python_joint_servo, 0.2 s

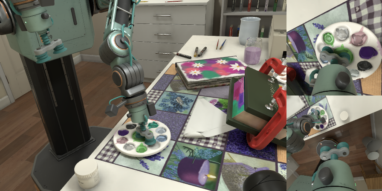R joints 141 26 49 94 64 -43 138, 549 -210 1038, 6 12 -99, 29 -95 -9, 40. L joints 106 -16 38 63 38 -17 83, 655 -51 762, 33 -5 -94, -93 12 -34, 0. Torso joints 568. Camera 1076 -395 1206, -67 56 -48, 67 74 -8
right.servo_j([2.464, 0.461, 0.856, 1.645, 1.109, -0.756, 2.402])
right.gripper.move(0.040)
left.servo_j([1.855, -0.283, 0.660, 1.107, 0.663, -0.305, 1.452])
left.gripper.move(0.000)
torso.move(0.568)

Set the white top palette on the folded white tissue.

right.servo_j([2.467, 0.462, 0.857, 1.647, 1.110, -0.756, 2.402])
left.servo_j([1.886, -0.272, 0.674, 1.142, 0.666, -0.283, 1.463])
